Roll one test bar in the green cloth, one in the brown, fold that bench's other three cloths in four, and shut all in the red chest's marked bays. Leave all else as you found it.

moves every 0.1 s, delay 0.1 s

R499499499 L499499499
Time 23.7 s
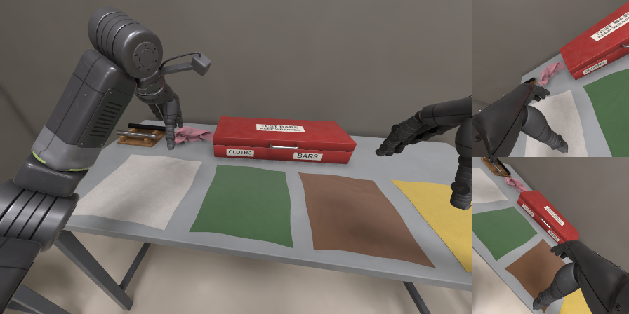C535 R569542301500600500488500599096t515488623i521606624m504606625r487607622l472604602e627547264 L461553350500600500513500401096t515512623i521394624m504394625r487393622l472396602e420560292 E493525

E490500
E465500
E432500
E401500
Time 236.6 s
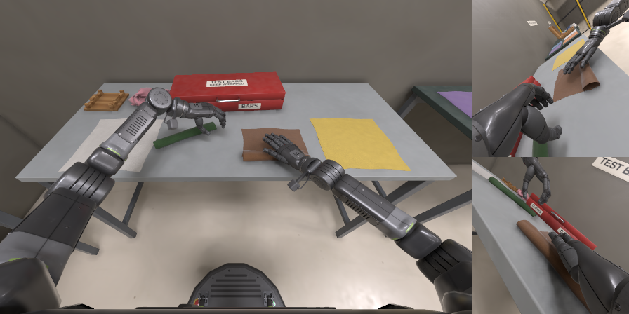C551 R539639358475588541454452575031t556603576i527643596m504653602r482645598l460623585e611605260 L478615380532594512412535468050t515486624i521421625m504420625r487420622l473418609e412589298 E500549

R500498482t501500498
R500499485
R500501490t499501499
R499505495
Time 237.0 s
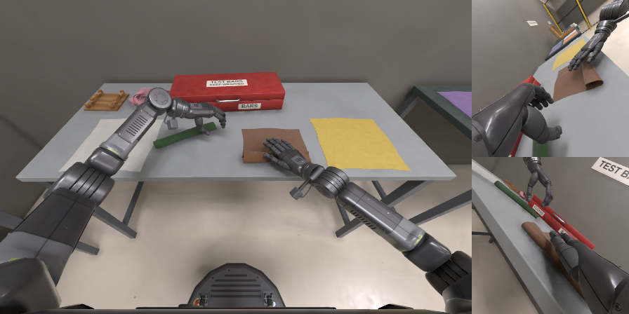C551 R539638352475588541454452575030t557603574i527643596m504653602r482645598l460623585e613606255 L478615380532594512412535468050t515486624i521421625m504420625r487420622l473418609e412589299 E500549

R499508498
R500509499
R500508500
R499504501
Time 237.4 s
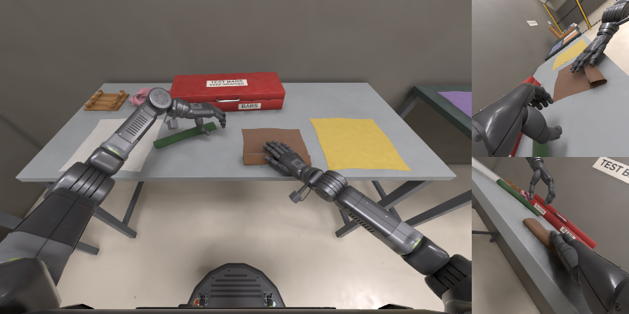C551 R539642351475588540454453575029t555604574i527643596m504653602r482645598l460623585e612607253 L479615380532594512412535468050t515486624i521421625m504420625r487420622l473418609e412589299 E500549

R499501503
R499500506
R499499509
R500499511
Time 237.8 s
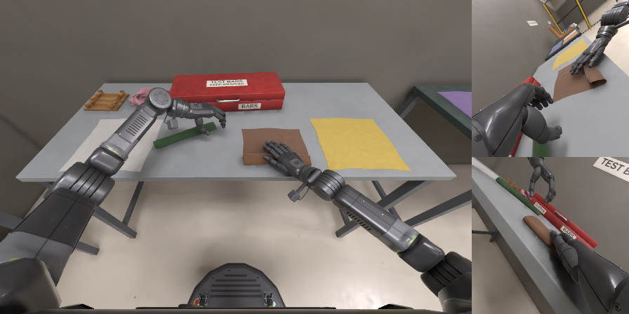C551 R539643353475588541454452575029t556604574i527643596m504653602r482645598l460623585e611607255 L478615380532594512412535468050t515486624i521421625m504420625r487420622l473418609e412589299 E500549

R500500512
R500501514t500499501
R499501514t500499502
R499501514
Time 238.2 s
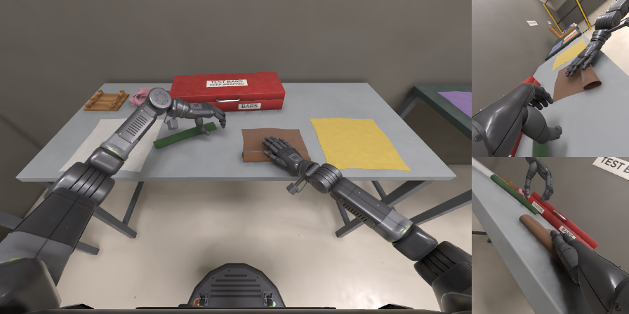C551 R539643359475588541454452575029t556605573i527643596m504653602r482645598l460623585e610606260 L478615380532594512412535468050t515486624i521421625m504420625r487420622l473418609e412589299 E500549

R500502514t499499503
R500503513
R500503512t500498503
R500504510t499498503
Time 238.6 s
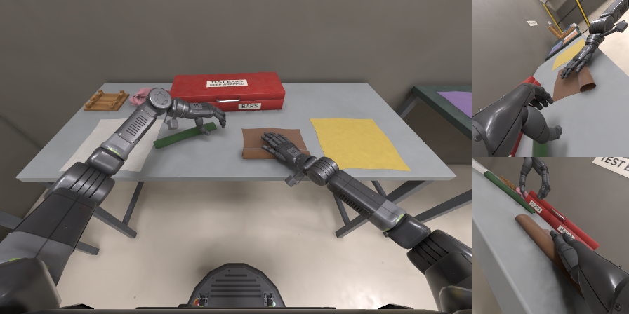C551 R539642366474588541454452575029t555605573i527643596m504653602r482645598l460623585e609605265 L479615380532594512412535468050t515486624i521421625m504420625r487420622l473418609e412589299 E500549

R500504507t501498503
R500505504
R499505501
hold
